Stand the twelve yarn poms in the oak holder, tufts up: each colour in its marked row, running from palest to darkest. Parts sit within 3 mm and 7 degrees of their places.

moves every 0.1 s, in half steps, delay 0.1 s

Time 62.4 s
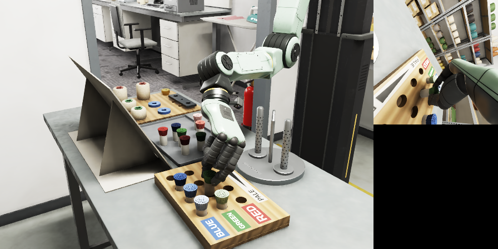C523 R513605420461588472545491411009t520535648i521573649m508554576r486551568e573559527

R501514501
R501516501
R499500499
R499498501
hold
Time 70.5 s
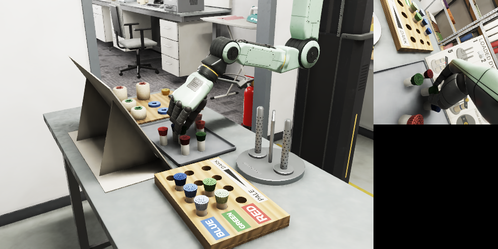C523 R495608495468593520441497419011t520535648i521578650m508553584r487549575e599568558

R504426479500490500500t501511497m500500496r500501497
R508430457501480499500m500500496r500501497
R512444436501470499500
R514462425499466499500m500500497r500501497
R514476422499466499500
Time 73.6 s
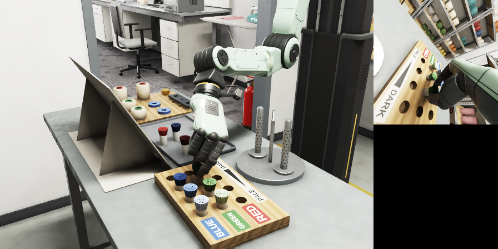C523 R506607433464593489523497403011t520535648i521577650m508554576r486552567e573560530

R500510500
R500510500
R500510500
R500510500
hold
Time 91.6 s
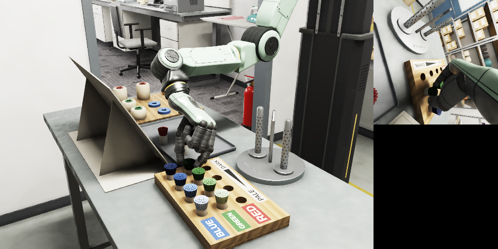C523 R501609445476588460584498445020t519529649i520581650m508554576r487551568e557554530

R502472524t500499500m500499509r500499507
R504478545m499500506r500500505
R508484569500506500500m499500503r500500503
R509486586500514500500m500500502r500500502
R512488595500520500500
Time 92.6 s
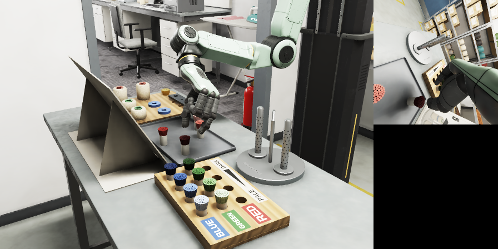C523 R504599482467588466568497426026t519525649i520588650m508552589r487549579e578565550

R510502596500528500500
R510504596501526501500
R509506597503524500500
R510510596501520499500
R509514586501514499500
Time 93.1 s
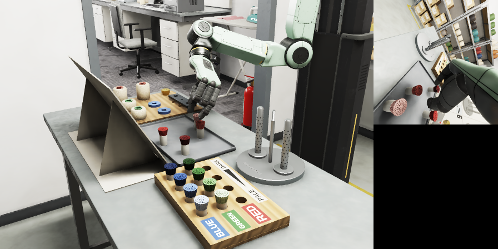C523 R507600509460588475547497412026t519525649i520588650m508552589r487549579e594568558

R506518572
R504520551
R502520530
R500514514
hold
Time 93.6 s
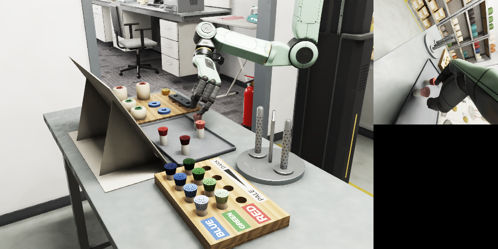C523 R508603525459588478542496409026t519525649i520588650m508552589r487549579e599568559

hold
hold
hold
R500508500t500504500i500495500
R500518500t500505500i500493500
R501524499t500505500i500493500
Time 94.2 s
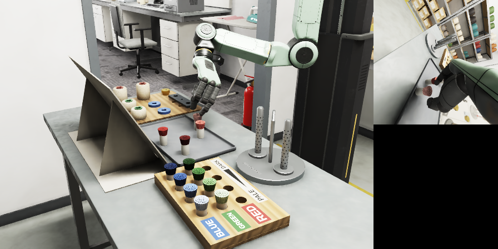C523 R508605526459589478542497409026t519525649i520588650m508552589r487549579e599568559

R501526499t500504500i501493500
R500520500t500504500i501493500
R500512500t500504500i501493500
Rt500501500i500498499
Rt501504499i501495498
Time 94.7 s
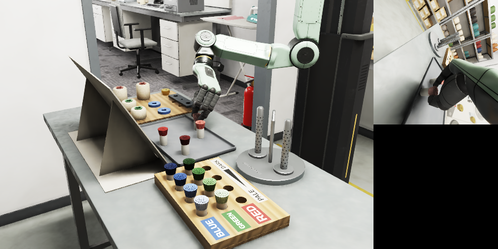C523 R508611526459589478542497409014t519532649i521577651m508552589r487549579e600568558

Rt501509498i501491497m500500497r500500497
Rt501512497i502488497m500499496
R500496500m500500496r500500496
R500492500m500500496r500500497
R500478500m500500496r500500497
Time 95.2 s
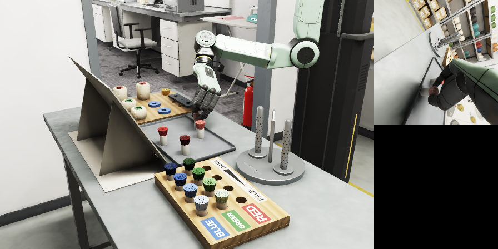C523 R508611526459589478542497409011t519533648i521575650m508552586r487549576e600568558

R500462500m500500496r500500497
R501442490
R504430476m500500496r500501497
R510436449500498500500
R513446423500494500500m500501497r500501497
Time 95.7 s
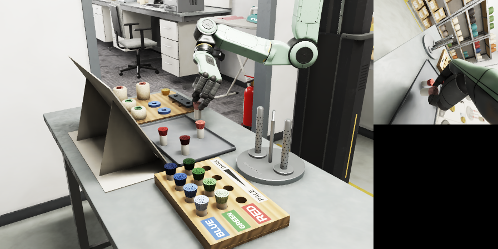C523 R509598524459589479541497409012t519533648i521575650m508552580r487549571e599568559

R515460406500492500500
R518472401500490500500m500501498r500501498
R519482399497488500500
R518488398497488500500
R518494398497488500500
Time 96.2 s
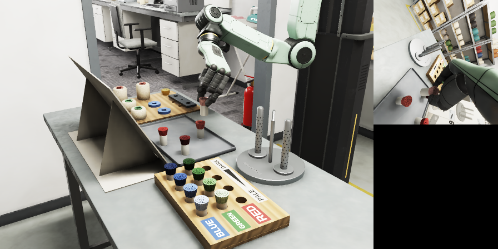C523 R514588499460589477548499412012t519533648i521575650m508553576r487551568e595568557

R518498398497486500500
R518502398497486500500
R519504396497486500500
R518506398497486500500
R518508398499486499500
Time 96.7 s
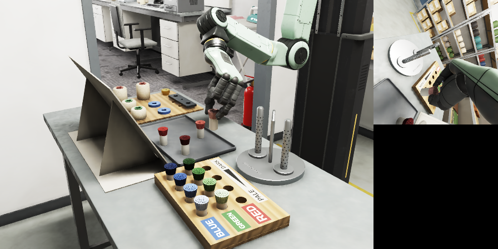C523 R519588471463589472558499419012t519533648i521575650m508553576r487551568e587567551

R518512398499488499500
R518514398497488500500
R518516398497488500500t502511498m500501500r500501500
R518520398497490500500
R518524398497492500500
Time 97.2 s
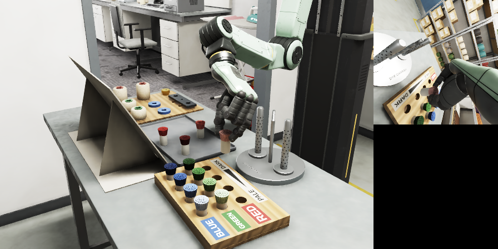C523 R524591442467589468567498426012t519533648i521575650m508554576r487551568e578563538

R518528403497494500500
R517532413499496501500
R514534428
R508532455
R502530480
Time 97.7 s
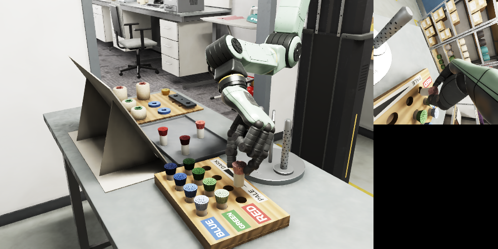C523 R529599417468589467570498429013t520533649i521575650m508554576r487552568e573558523

R500518494
hold
hold
hold
hold
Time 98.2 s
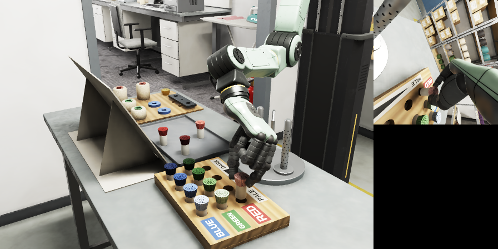C523 R530603415468588466571498429013t520533649i521575650m508554576r487552568e573557522

R500502500
R501506501
R501510501
R500512500
R500510500
R500510500
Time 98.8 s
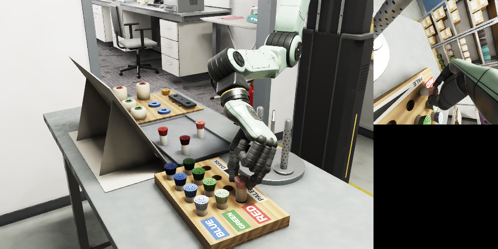C523 R530605415468589466570498429013t520533649i521575650m508554576r487552568e573557522

R500512500
R500510500
R500510500
R500510500
R500510500
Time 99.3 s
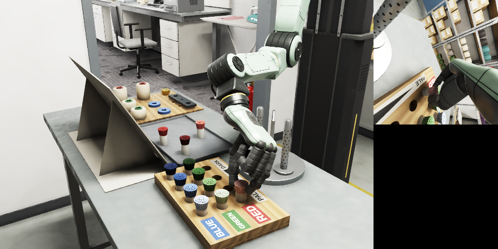C523 R530608415468588466571498429013t520533649i521575650m508554576r487552568e573557522

R500510500
R500508500
R500504500
hold
hold
